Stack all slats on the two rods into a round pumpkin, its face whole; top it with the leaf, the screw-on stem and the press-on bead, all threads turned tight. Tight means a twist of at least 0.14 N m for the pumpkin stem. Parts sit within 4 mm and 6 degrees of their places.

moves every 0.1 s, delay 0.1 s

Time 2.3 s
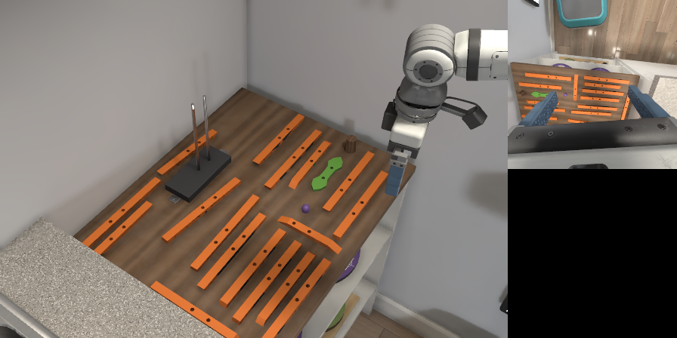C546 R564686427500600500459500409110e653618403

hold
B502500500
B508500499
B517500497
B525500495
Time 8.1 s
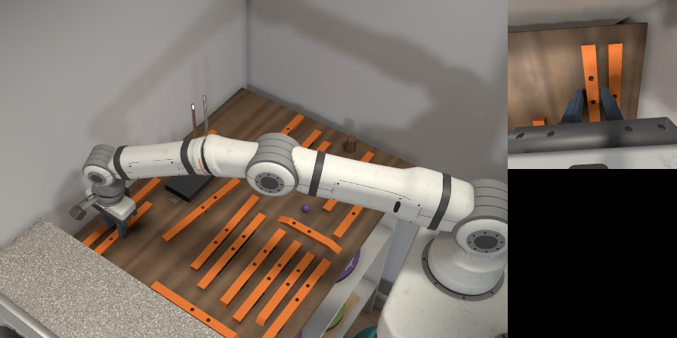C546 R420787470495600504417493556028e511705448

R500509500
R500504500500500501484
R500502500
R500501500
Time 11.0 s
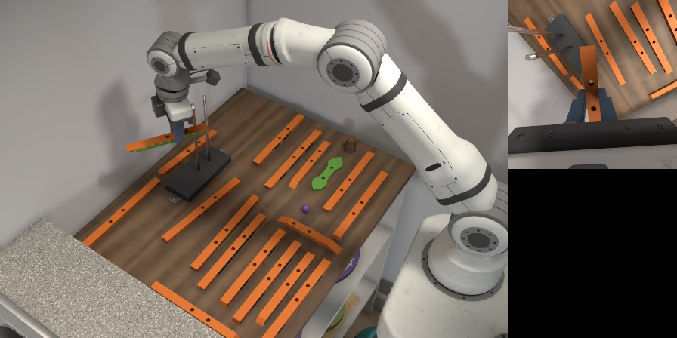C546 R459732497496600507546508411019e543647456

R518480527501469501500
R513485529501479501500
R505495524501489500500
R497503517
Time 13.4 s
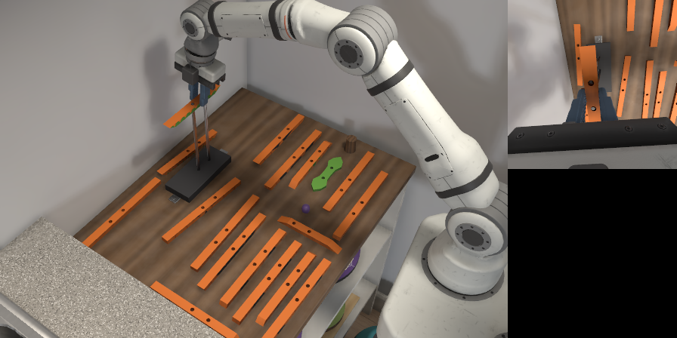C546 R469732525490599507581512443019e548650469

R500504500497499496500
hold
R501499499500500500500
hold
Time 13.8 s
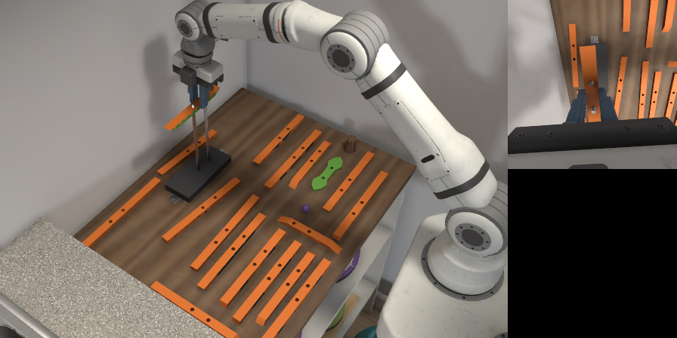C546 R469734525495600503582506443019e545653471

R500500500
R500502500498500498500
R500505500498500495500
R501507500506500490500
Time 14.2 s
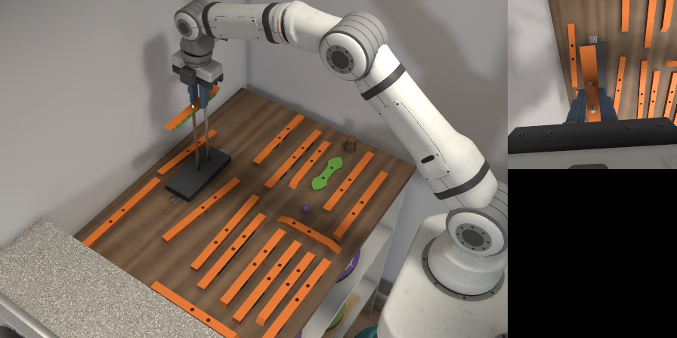C546 R469734525497600502582503443019e545654471

R501505500515500486500
R501501500520500485500
R501499500521500485500
R501499500521500485500
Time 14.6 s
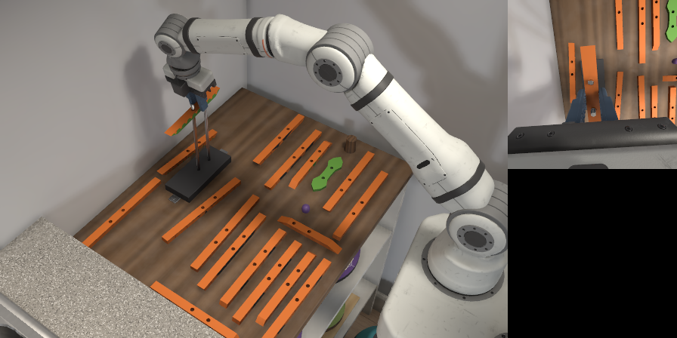C546 R469736525516596522582500443019e539658467

R501499500521500485500
R500498500521500485500
R500498500521500485500
R500498500521500485500
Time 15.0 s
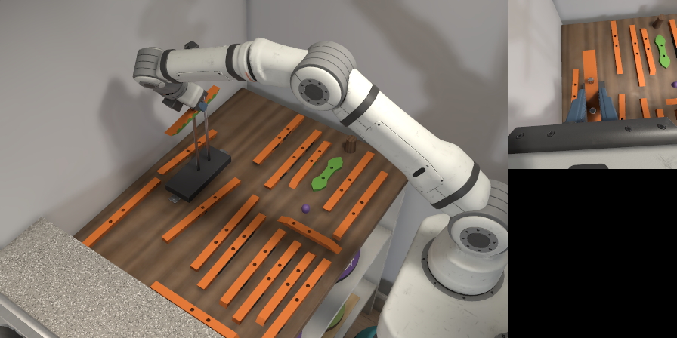C546 R469735525535580549582500443019e532663461

R500498500519500487500
R500502500509500494500
R500507500499500501500
R500519500495500503500
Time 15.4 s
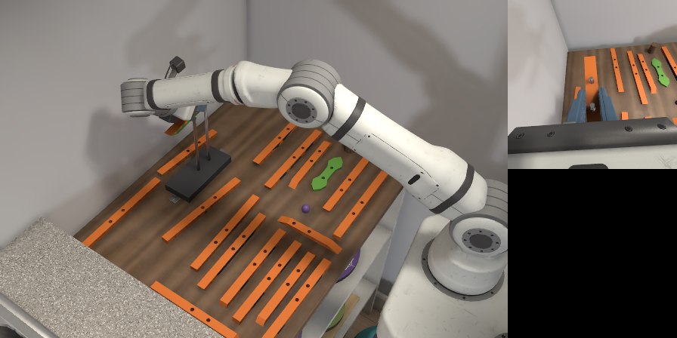C546 R469735525544564563582500443019e526670457

R500530500497500502500
R501541500
R500548500
R500551500
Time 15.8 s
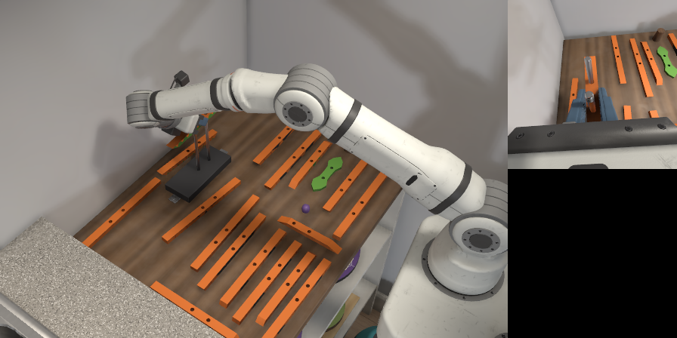C546 R469749525543567561582500443019e524673458

R500552500
R500552500
R500550500
R500542500
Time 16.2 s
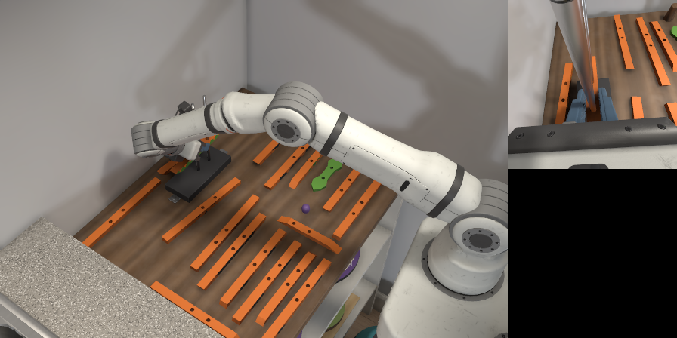C546 R469768525543567561582500442019e520685460

R500531500
R501520499
R500512499500500500510
R500505500500500500509
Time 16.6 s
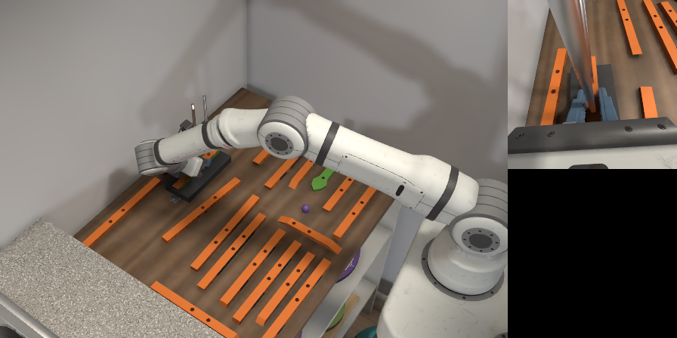C546 R469783525543567561582500443019e517694461

R500501500
hold
hold
hold
R494489491
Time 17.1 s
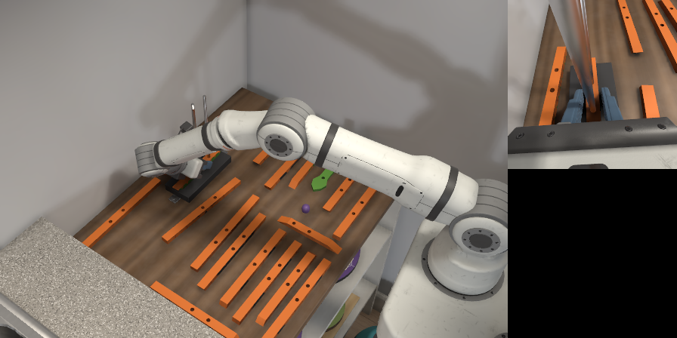C546 R469784525543567561582500443028e517695461

R488480481
R489476470
R498482467
R520492473498500502500
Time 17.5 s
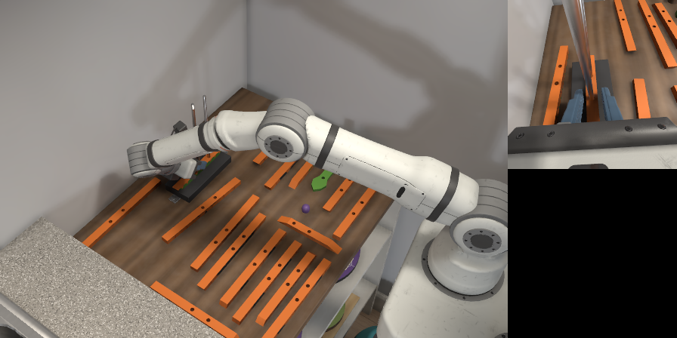C546 R465778518543567561582500443028e516691457

R542503484494500505500
R553508498486501512500
R551508509479501518500
R543506521475502522500
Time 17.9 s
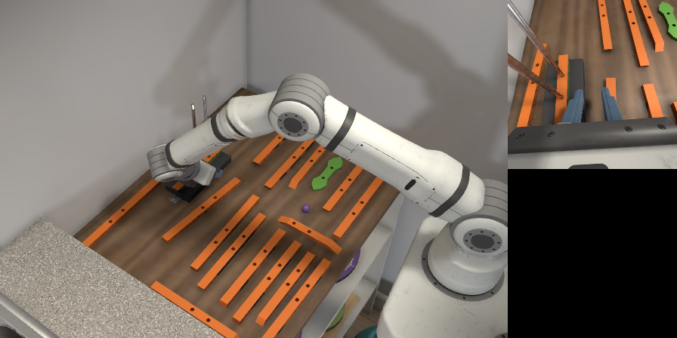C546 R477777511539572557582501443028e524672456

R534503531475502523500
R517500541476503524500
R501497547477503524500
R486495551484502518500
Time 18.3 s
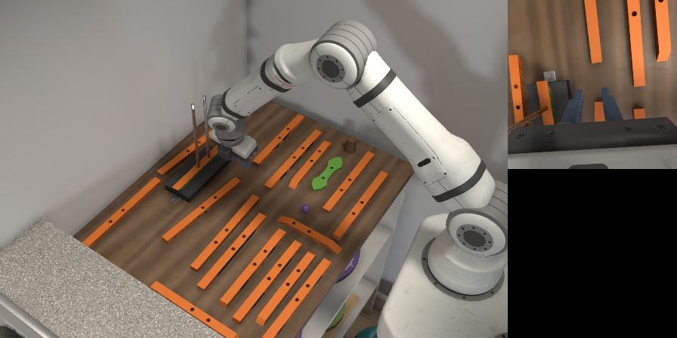C546 R493779523510597523579507439028e542657472

R475495549491501511500
R465497542
R461499537
R461503528
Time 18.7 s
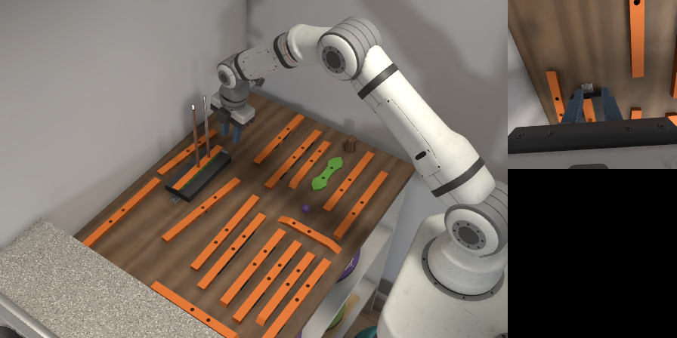C546 R484777543492599507576510436028e545668486

R465507519
R474510510
R484511505
R492507502
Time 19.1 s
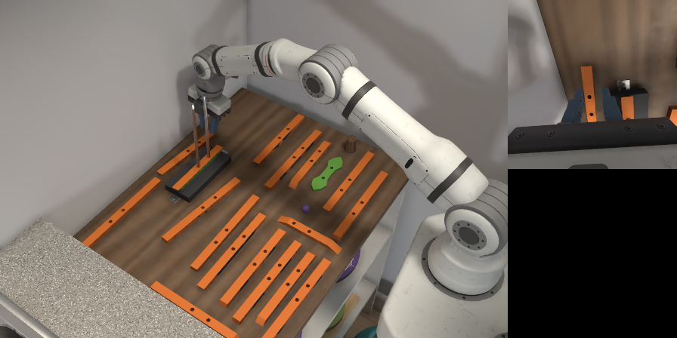C546 R470780552493599507576510436028e538686490

hold
R500500500
hold
hold
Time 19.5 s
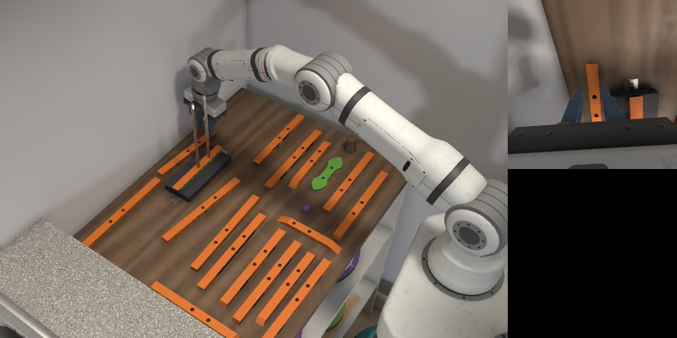C546 R467782553492599507576511436028e536689490

hold
R500510500
R500519500
R500522501
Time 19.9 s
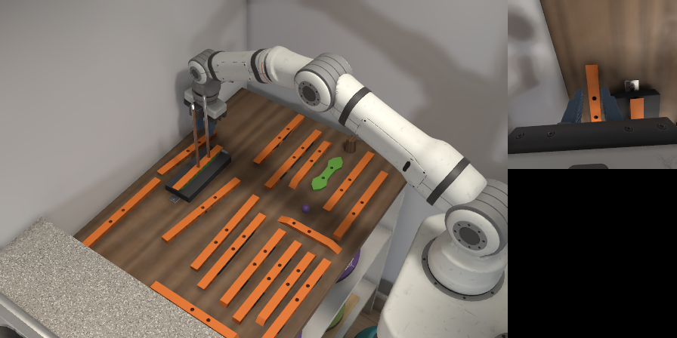C546 R468783553492599507576511436028e536690490

R500515501
R500508500
R500504500500500500485
R500503500
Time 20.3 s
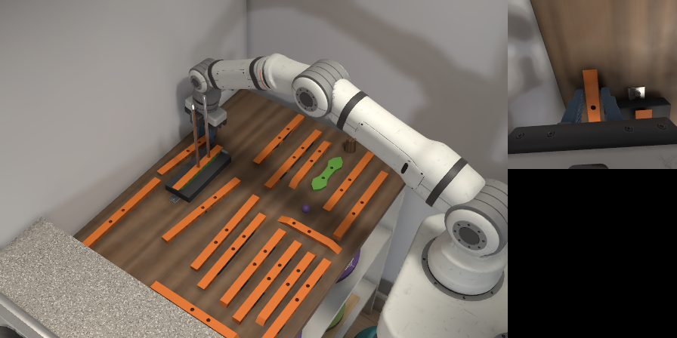C546 R467790553492599507576511436028e535695491

hold
R500500500
hold
hold
hold
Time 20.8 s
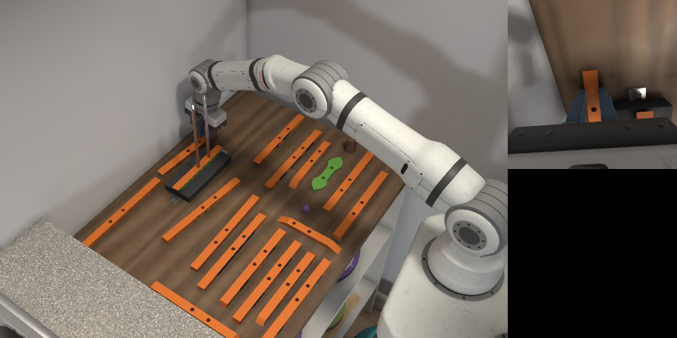C546 R467791553492599507576510436019e535695491

R505498502499503500490
R511496504498507499500
R518496506498510498500
R522498507497512497500
R523499507497513497500
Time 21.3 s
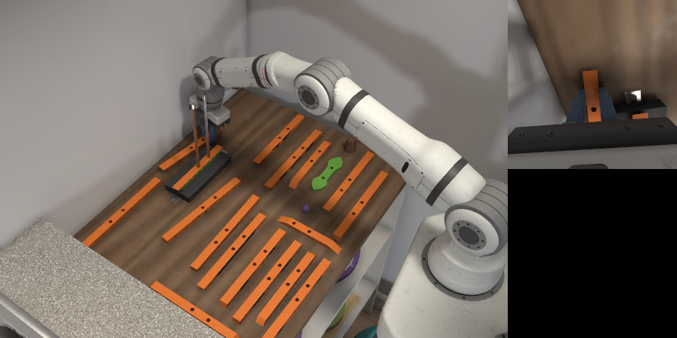C546 R470790554494600506572509431019e537694493

R522500507497513497500
R519500506497511498500
R515501505498509498500
R511502504498507499500
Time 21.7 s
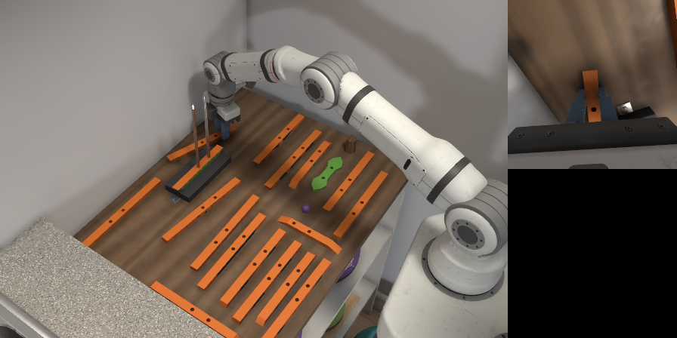C546 R480790557499600502557502418019e540692495

R508503502499505499510
R505502501499503500509
hold
hold
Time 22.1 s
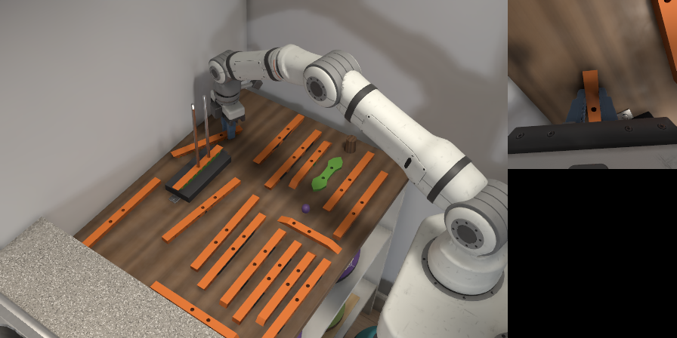C546 R484791559500600500550500413023e541693497

hold
hold
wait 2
R500487500
R498474499
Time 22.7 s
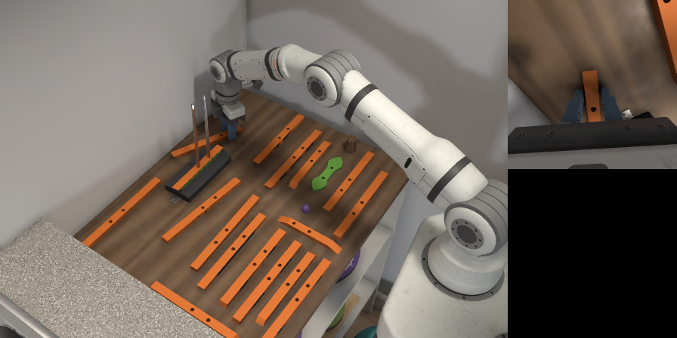C546 R484791559500600500550500413028e542693497

R491466495
R484469490
R478483487
R479499488
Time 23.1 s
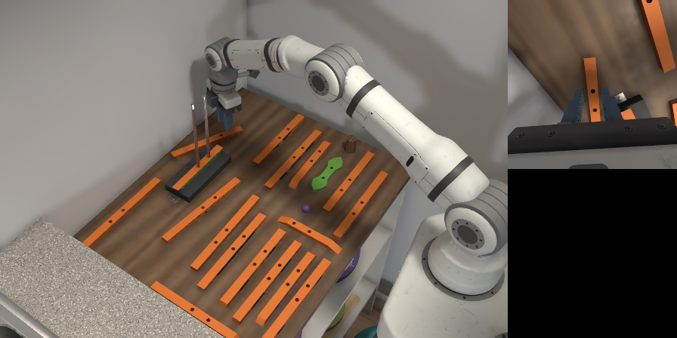C546 R480779557500600500550500413028e541687494

R486511492
R494514497
R499508499
R500503499
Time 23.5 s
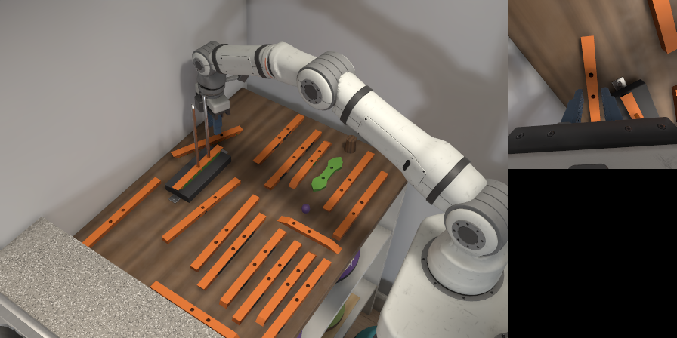C546 R474781553500600500550500413028e538691493

hold
R500500500
R500501500
R500510500
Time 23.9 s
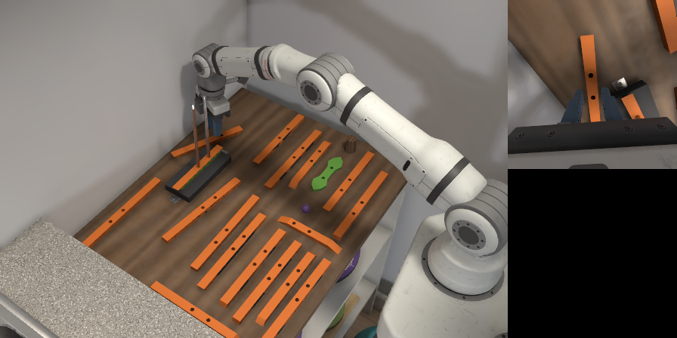C546 R474782553500600500550500413028e538691493

R499519500500499500500
R499521500
R500515500
R501508500
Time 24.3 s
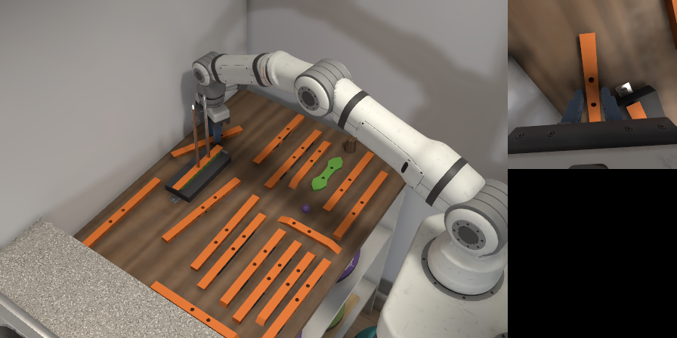C546 R474789553500600500551500414028e537696493

R500504500500500500485
R500503500
hold
hold
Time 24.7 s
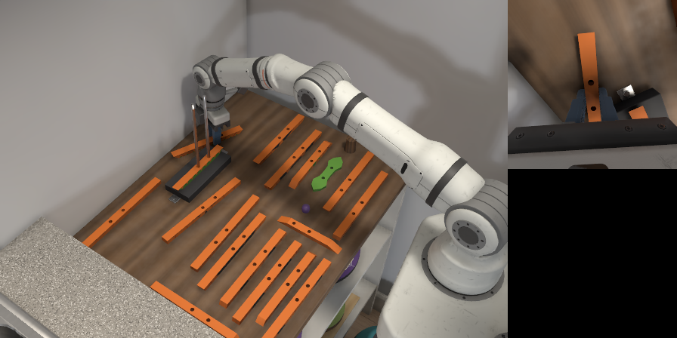C546 R474791553500600500551500414019e537697494

hold
hold
R501490506500500500490
R502478511501499500500
R505463509501496501500
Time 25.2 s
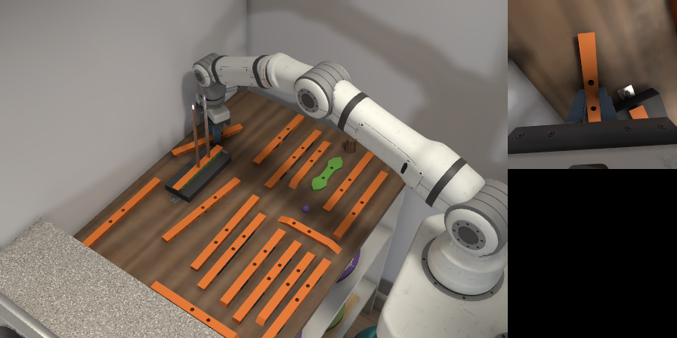C546 R474788555500600500551500414019e537697494

R506454502501493501500
R501446496502491501500
R495446493502490501500
R490446492502489501500
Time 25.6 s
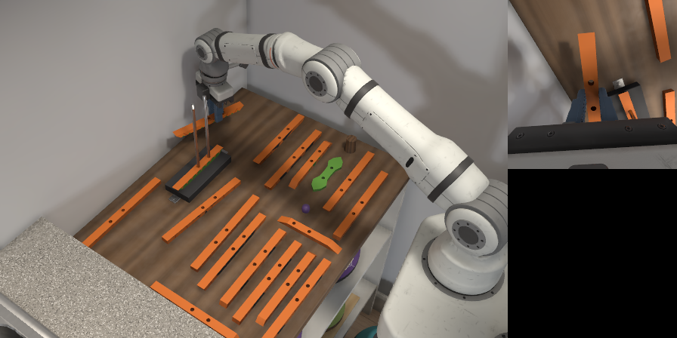C546 R476772555498600502558502419019e540686492

R488446491502489501500
R487446489502489502500
R488447485502489502500
R489449481501489502500
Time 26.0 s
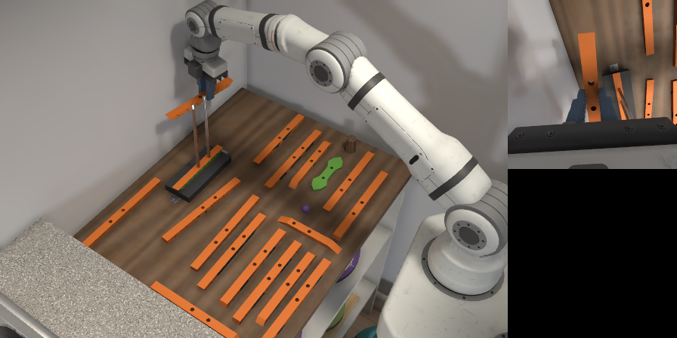C546 R470747551495600505572507431019e541675487

R491452475501490502500
R493458467501491502500
R497465462501493501500
R500477461
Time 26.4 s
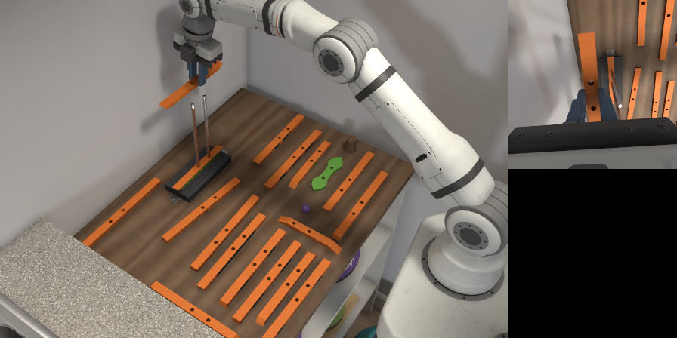C546 R467728539492599506580510441019e543663479

R503489465500499500500
R505500473
R505506482
R503506491
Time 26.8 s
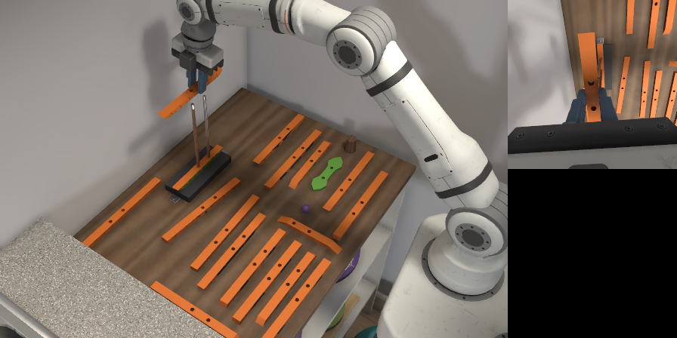C546 R468724526492599506582510443019e547651470

hold
hold
hold
hold
R500505500
